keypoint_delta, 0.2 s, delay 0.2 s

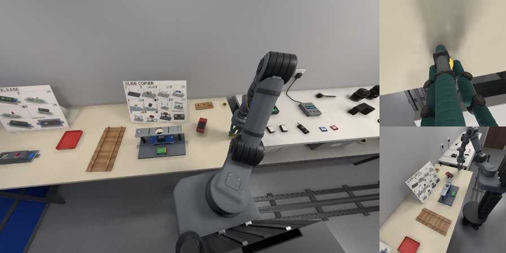R 296 726 468, 0 100 0, -61 0 80, 27. Base. Head -13 54. Camera 760, 0 80 59, 100 0 0

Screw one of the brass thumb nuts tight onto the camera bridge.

R446418496498500507503501488 B500500500
